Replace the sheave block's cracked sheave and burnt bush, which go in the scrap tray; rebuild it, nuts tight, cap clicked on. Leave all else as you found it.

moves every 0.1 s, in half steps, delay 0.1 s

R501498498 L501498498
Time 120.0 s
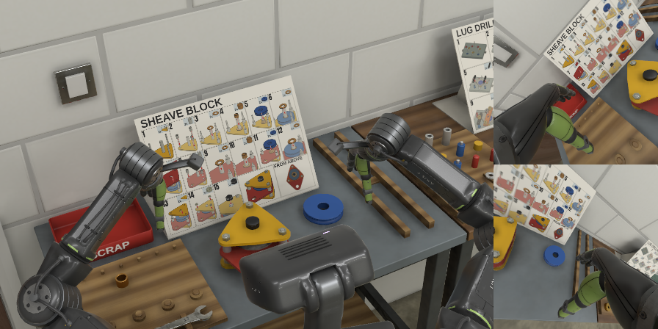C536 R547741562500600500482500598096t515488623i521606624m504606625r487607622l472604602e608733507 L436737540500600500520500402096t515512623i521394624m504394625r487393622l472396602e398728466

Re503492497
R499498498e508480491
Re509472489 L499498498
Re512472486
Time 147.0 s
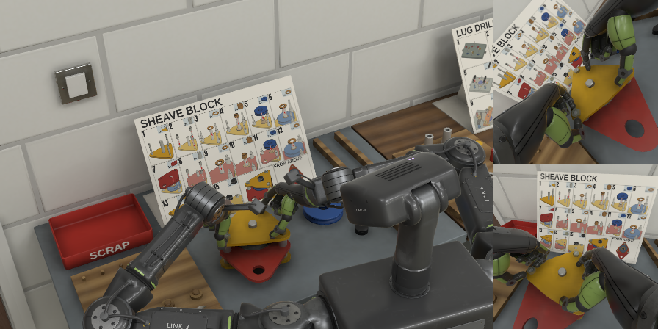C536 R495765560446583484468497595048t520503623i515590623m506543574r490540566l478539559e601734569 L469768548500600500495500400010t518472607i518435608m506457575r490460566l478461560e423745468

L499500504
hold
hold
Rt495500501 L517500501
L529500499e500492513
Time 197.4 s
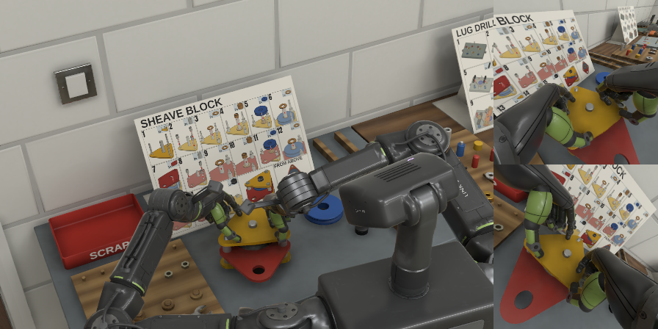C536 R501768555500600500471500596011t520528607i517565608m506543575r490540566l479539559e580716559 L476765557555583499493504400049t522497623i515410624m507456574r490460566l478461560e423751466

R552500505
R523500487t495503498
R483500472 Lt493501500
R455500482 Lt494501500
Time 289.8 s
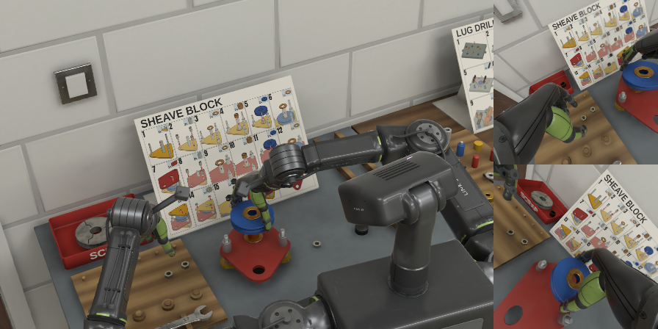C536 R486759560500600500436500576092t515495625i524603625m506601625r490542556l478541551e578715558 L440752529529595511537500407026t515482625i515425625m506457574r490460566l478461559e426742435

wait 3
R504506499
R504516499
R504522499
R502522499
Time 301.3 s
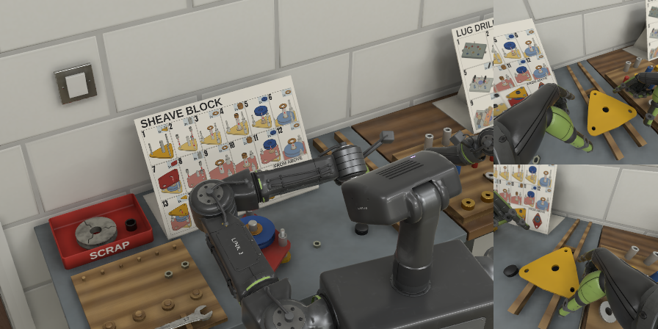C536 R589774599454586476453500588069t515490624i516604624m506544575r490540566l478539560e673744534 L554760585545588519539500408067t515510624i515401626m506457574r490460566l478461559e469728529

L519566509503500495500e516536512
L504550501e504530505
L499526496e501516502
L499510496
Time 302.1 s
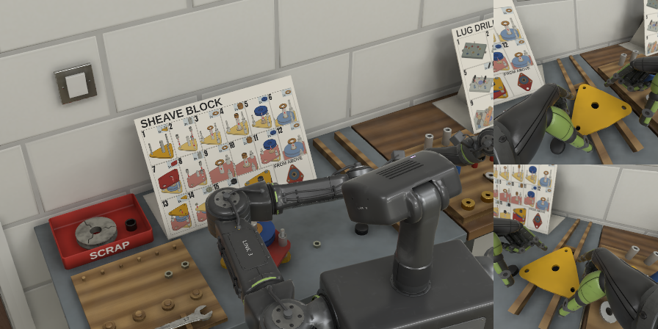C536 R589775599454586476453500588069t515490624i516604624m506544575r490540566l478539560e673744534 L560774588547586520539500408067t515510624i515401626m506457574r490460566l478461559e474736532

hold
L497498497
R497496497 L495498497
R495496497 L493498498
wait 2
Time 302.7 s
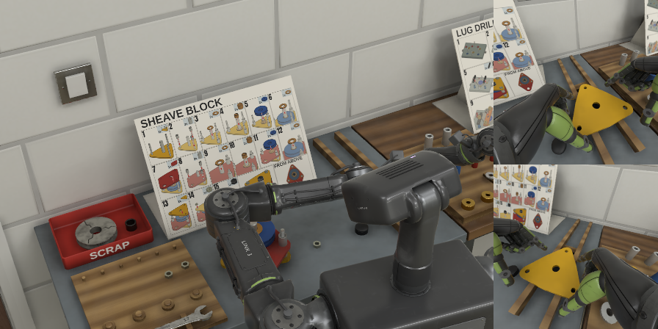C536 R589774599454586476453500588069t515490624i516604624m506544575r490540566l478539560e673744534 L560774588547586520539500408067t515510624i515401626m506457574r490460566l478461559e473737532

hold
R498510499 L499510496
R494522502 L497522497499498498500
R494530502 L497530497
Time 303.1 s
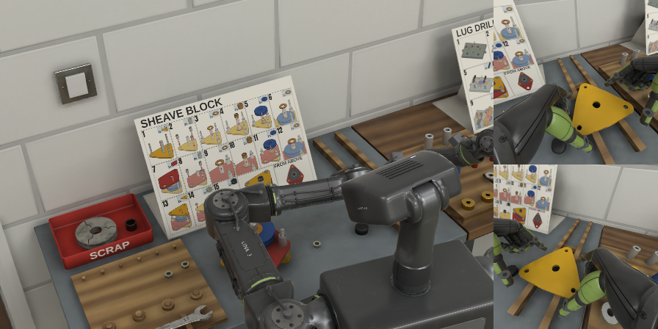C536 R589776600454586476453500588069t515490624i516604624m506544575r490540566l478539560e673744534 L560776588547586520539500408067t515510624i515401626m506457574r490460566l478461559e473737532

R498532499 L497532497
R499526498e502500499 L499526496
R499520496e501498498 L499520498
hold
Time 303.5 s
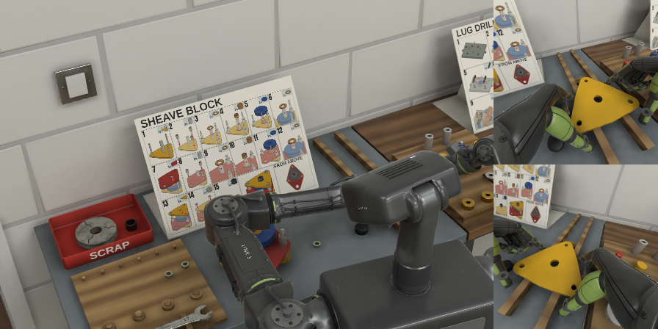C536 R588783600454586476453500588069t515490624i516604624m506544575r490540566l478539560e673745534 L559783587548586520540500408067t515510624i515401626m506457574r490460566l478461559e473742532

hold
R499498498 L499498496
hold
Rt500508501i500491501 Lt500492501i500503500
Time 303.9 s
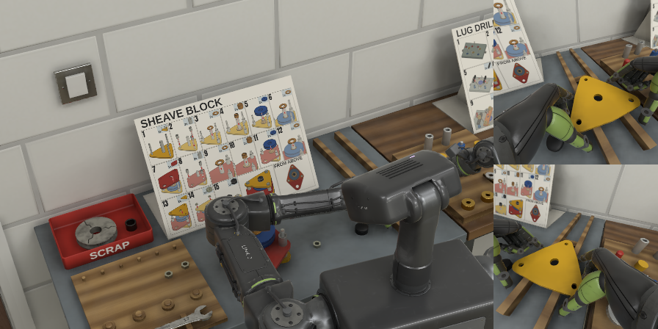C536 R588784600454586476453500588069t515490624i516604624m506544575r490540566l478539560e673745534 L559783587548586520540500408067t515510624i515401626m506457574r490460566l478461559e473742532

Rt500514501i500484501 Lt500486501i500509500
Ri500486501 Lt500487500
Rt500504501i500488500 Lt500490500
Rt500496500i500499501m500500499 Lt500490500i500507499
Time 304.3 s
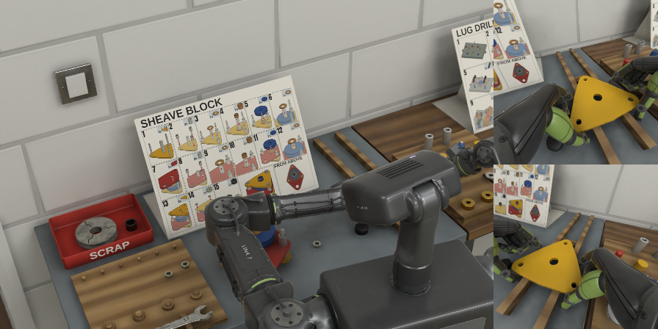C536 R588784600454586476453500589050t516502627i515590625m506544575r490540566l478539560e673745534 L559783587547586520540500408048t515497625i515409626m506457574r490460566l478461559e473742532

Rt499499499i500493500m500500497r500500498l501500498 Lt500495500i500509500
Rt500506500i501491500r500500497 Lt500498500i501500500
Rt500508500m500500497l501501497 Lt500494500i501502501m500500498r500500498l501500499
Rt500505500i501493500m500500497r500500497l501500497 Lt501492500i501504500m500500497r500500497l501500497
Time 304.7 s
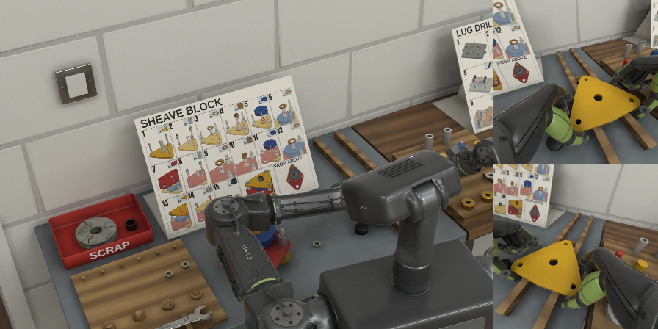C536 R588784600454586476454500589045t515503626i515584625m506544572r490540564l479539558e673745534 L559783587547586520540499408043t514493624i514413626m506457574r490460566l478461559e473742532

Rt500504500i501493500m500500497r500500497 Lm500500497
Rt500505500i501493500m500500497r500500497l500500498 Lt501491500i501506500m500500497r500500497
Ri501493500m500500497r500500497l500500498 Lt501490500i501507500m500500497r500500497l501499498
Rt500505499i501493499m500500497l500500498 Lm500500497l501499498
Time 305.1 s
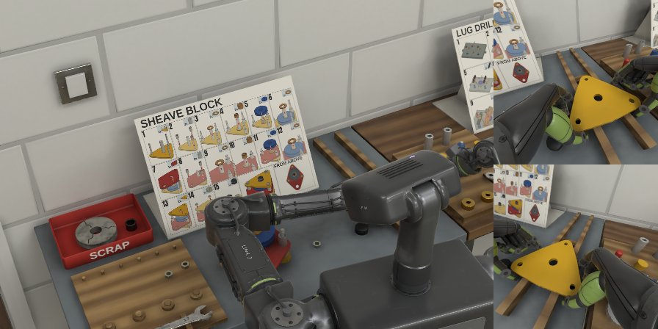C536 R588784600454586476454500589042t515505626i514581626m506544568r490540561l479539555e673745534 L559783587547586520540499408041t514491625i514415626m506457570r490460562l479461556e473742532

R497490497m500500497r500501497l500501498 L498490501m500500497r500500497l500499498
R497484497t500506499i502492499m500500497l500501498 L500484500m500500497l500500498
R497472497t500508500i502491500 L499474498m500500497r500499497l500500498
R497462497t500508500i502490500m500501498r499501499l500501499 L499462498
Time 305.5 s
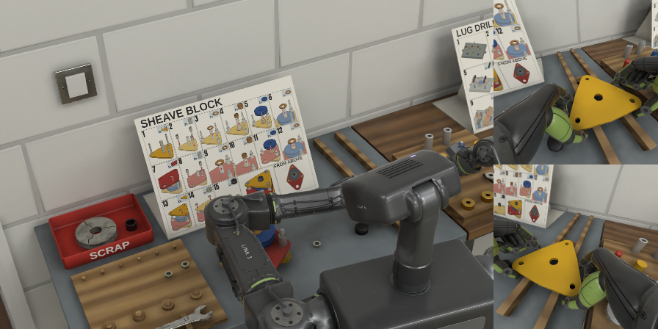C536 R588782600454586476454501589040t516506625i514580625m507544564r491541557l479540552e673745534 L559782587547586520540499408038t514489625i514416626m506456566r490460559l479460553e473741532

R496442495502500501500 L498442499502504499500t502492499m500499497r500499498l500499498e497466497
R493428492502502501500t500508500i502490499r499501499l500501499 L495426497502506499500e496456495
R480418483502504499500 L481418493502508501500
R463416476500506500500 L465418488502508499500r500499499l500499499
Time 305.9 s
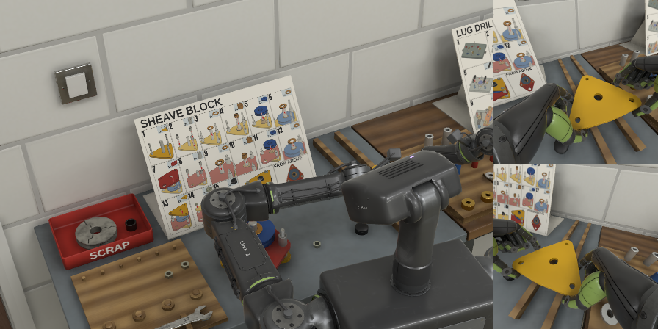C536 R588771600454586477456500590039t516507625i513579625m506545563r490542557l478541551e673744534 L558771587548586519538499407038t514489624i514416625m506456563r490459557l478459551e472736531

R441440466500506500500 L441440478502510499500
R423464459502506501500 L424464469502510499500
R414482453502506501500t499506500i502493500r500501500e476484530 L416482465500510500500r499498500e422500449
R412488452501506502500t499505500i502494500m500500501l500500501 L416490463500510500500e422504442
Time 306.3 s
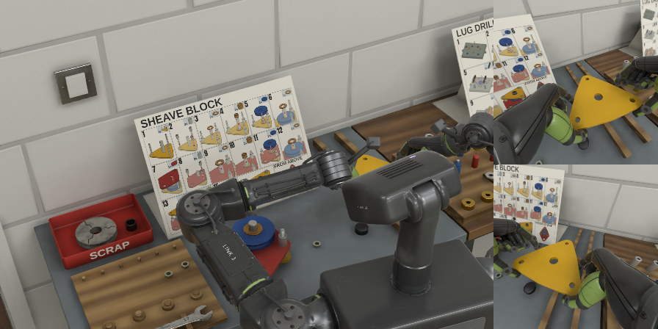C536 R573762592452586480462500592038t516508625i513578625m506545563r490542556l478542551e669740540 L542761582549586516532500405037t514488624i514416625m506455563r490458556l478458551e456732522

R412492452500506500500t499504500i502495500m500500502r500500501 L416492463502510499500e424508435
R412494452502506499500t499503500i502495500m500499503r500499502l501499502 L416494463501510498500e428510430
R412494452502508501500t499502500i502496500m500499503r500499503l501499502 L416494463499510498500e431514425
R412492452501508502500m500499503l501499502 L414492464500510500500e436518421
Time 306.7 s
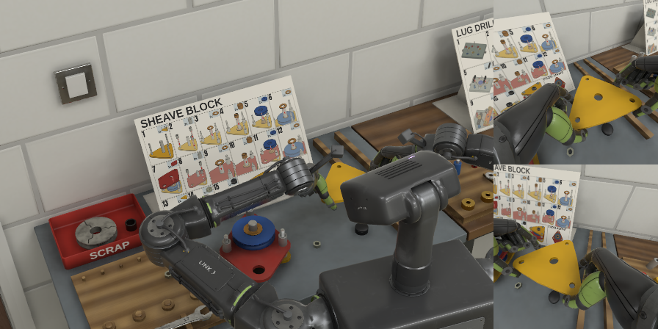C536 R555761583451586483468500595039t516508625i513579625m506544566r490542558l479541553e660736549 L524761574550586513526499403037t514488624i514416625m506455563r490457556l478458551e440734507

R412492452501506502500r500500502l500499502 L416492463502510499500e443516417
R412492452502506501500t500504500i502495500l500500501 L416492465502510499500e451514417
R414494451502506501500t500505500i502494500 L416494465502510499500e460512416
R414494451502506501500t500506500i502492500m500500499r500500499l501501499 L418494464502510499500
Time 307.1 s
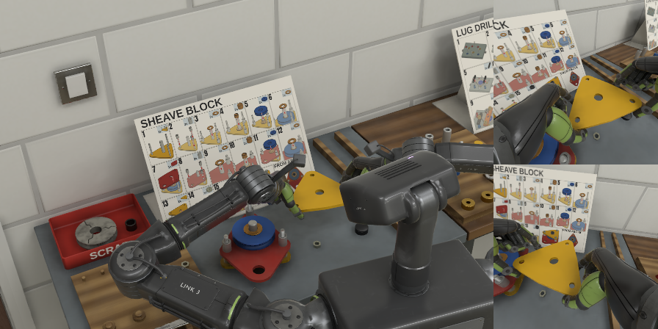C536 R539761575450586486473501596038t515507625i513579625m506544568r490541560l478540555e648733557 L508761568550586510521500402037t514488624i514416625m506455563r490457556l478458551e431737494

R412494452501506502500 L418494464502510499500
R412492452501506502500t500505500i502493500 L418492464500510500500
R413492454502506499500t500503500i502495500 L418492464500510500500
R415494455502508499500i502496500m500500501r500500501l500499501 L420492466502510499500
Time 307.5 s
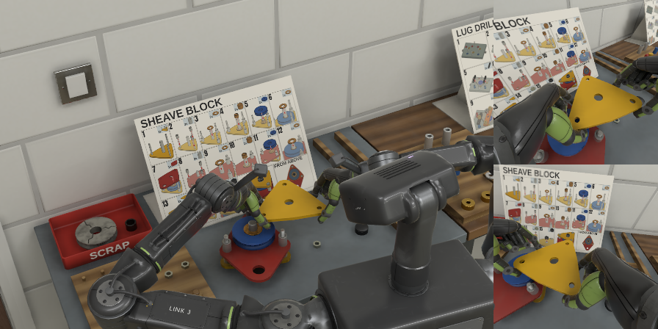C536 R521761566450586488478501598038t516508625i513579626m506544567r490541559l479541554e628729565 L489761561551586507515499401037t513488624i514416625m506455563r490457556l478458551e425740476

R422494457501506502500t500502500m500500502r500500502l500499502 L428494470502510499500
R431496460501504504500t500502500i502496500m500500503r500499503 L437496473502508499500
R449498472502504501500t500501500i502497500m500500503l500500502 L456498480502506499500
R467500481r500500502 L473500487
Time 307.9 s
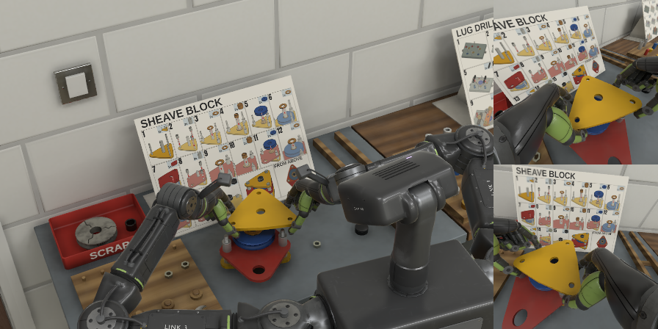C536 R505762558450586491484501599039t516507625i513579626m506544569r490541562l478540556e606726567 L473762555551586505510500400037t513488624i514416625m506455563r490457556l478458551e423742462

R482502489501500502500m500500502l501500502 L488502493500504500500
R489504493t500503500i502495500r500500501 L499502496
Rt500505500i502493500m500500499r500500499l501500500 L503500497
Rm500500498r500500498l500500498
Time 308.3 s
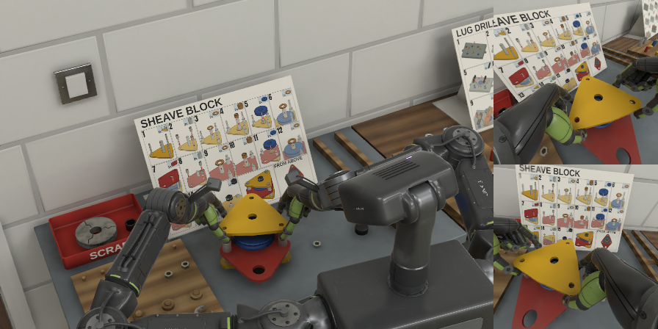C536 R502764556450586492485501599039t515507625i513579626m506544571r490541563l479540557e600726567 L470764553551586503508499400037t513488624i514416625m506455563r490457556l478458551e423743458

hold
Rt500503500i502495499
Ri502496500 L506492500502502499500
Rt500502500r500500501l500500501
Ri502497500m500500501
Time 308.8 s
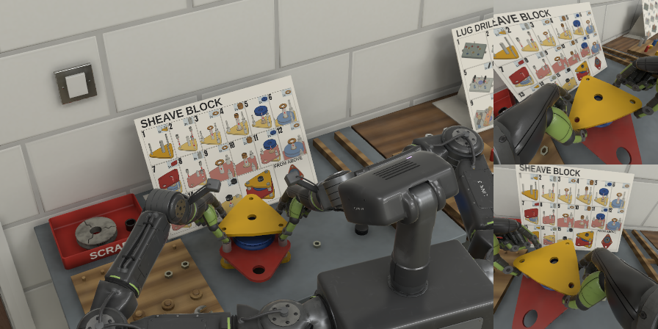C536 R502764556450586492485501599039t515507624i513578625m506544569r490541561l479540556e600726567 L469764553551586503508499400037t513488624i514416625m506455563r490457556l478458551e423743458

L508494500
Rm500500502r500500501
Ri502496500l501500501
Rt500505500i502494500m499500500l501500500
R500494500503496503500t500506500i502492500m500500498r500500498l500500499 L508494498502498501500
R501496502503494503500m500500497l500500498 L509494495502494501500
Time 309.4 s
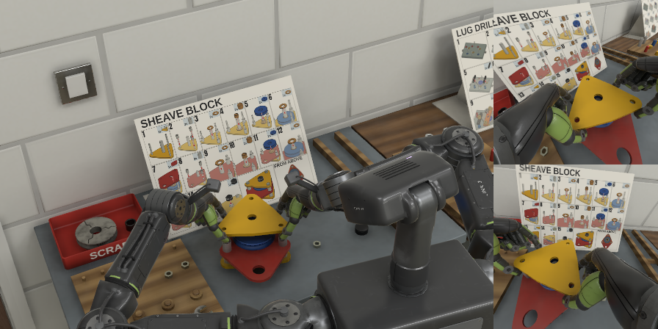C536 R502764556450586492485501599039t515507624i513579625m506543571r490541563l479540557e600726567 L470764553552586503508499400037t513488624i514416625m506455563r490457556l478458551e423743458

R502498501503492503500t500504500i502494500 L510494493504494501500
R502496501503490503500t500503500i502496500 L510496493504494501500
R501498502502490501500t500502500m500500501 L511498495502494499500
R501500502502492501500i502497500r500500501l500500501 L509500495502494499500
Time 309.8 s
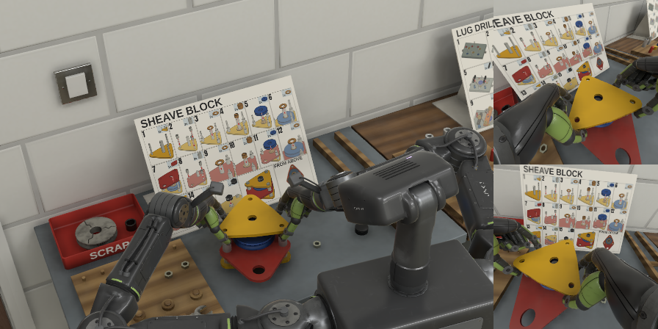C536 R502765557449585490480499598038t515507624i513579626m506543568r490541561l479540555e602728568 L470765552550586508513501401037t513488624i514416625m506455563r490457556l478458551e423743455

R500504500t500502500m500500502r500500502l500500502 L510504497
R499504498m500500502 L508506498
R499504498502498501500t500501500m500500502r500500502 L508504498
R499506498i502497500l501500501 L508506500
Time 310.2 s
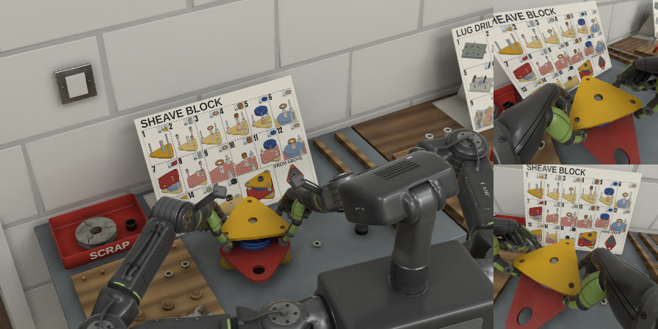C536 R502767557449586489478499598039t515507624i513579626m506543571r490541563l478540557e603729568 L470767552550586509516501401037t513488624i514416625m506455563r490457556l478458551e423743454

R499506498m500500501 L508506500
R499504498m500500501 L508506500
R499504496r500500501 L506504500
R499504496t500502500 L506502500
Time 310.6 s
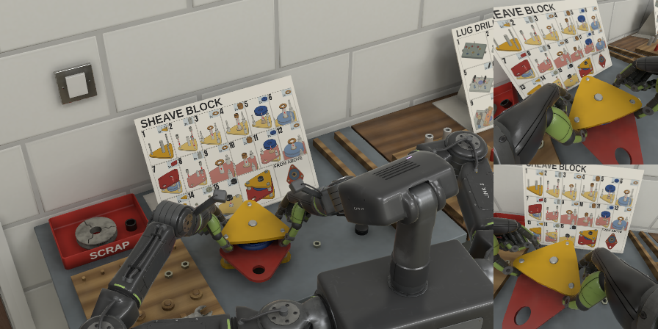C536 R502769557449586490478499597039t515506624i513579626m506543572r490541564l479540558e603731568 L470769552550586509516501401037t513488624i514416625m506455563r490457556l478458551e423744454

Ri502496500 L508500498
Rt500503500r500500499 L508496498
Lt502491500i502509500
R499494498m500500499
